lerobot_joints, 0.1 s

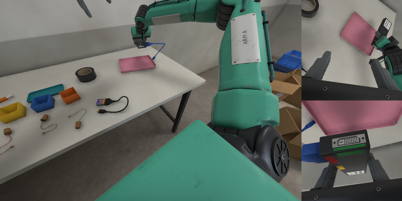R joints -47 137 40 80 87 -50 55, 791 -448 177, 65 -24 -72, 31 95 -3, 56. L joints 122 -5 -78 59 92 -84 -103, 629 -192 382, 50 -31 -81, 3 -93 38, 78. Torso joints 430. Camera 120 -49 421, 55 -40 -73, -59 -81 0
{"right_j1.pos": -47.0, "right_j2.pos": 137.5, "right_j3.pos": 39.7, "right_j4.pos": 80.2, "right_j5.pos": 86.8, "right_j6.pos": -49.8, "right_j7.pos": 55.1, "right_grip.pos": 51, "left_j1.pos": 122.0, "left_j2.pos": -5.2, "left_j3.pos": -77.7, "left_j4.pos": 59.3, "left_j5.pos": 91.8, "left_j6.pos": -84.1, "left_j7.pos": -102.6, "left_grip.pos": 71, "t1.pos": 430.3}

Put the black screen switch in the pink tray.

{"right_j1.pos": -50.3, "right_j2.pos": 139.7, "right_j3.pos": 38.5, "right_j4.pos": 82.0, "right_j5.pos": 82.6, "right_j6.pos": -46.7, "right_j7.pos": 62.2, "right_grip.pos": 42, "left_j1.pos": 122.0, "left_j2.pos": -5.2, "left_j3.pos": -77.7, "left_j4.pos": 59.3, "left_j5.pos": 91.8, "left_j6.pos": -84.1, "left_j7.pos": -102.6, "left_grip.pos": 71, "t1.pos": 430.4}
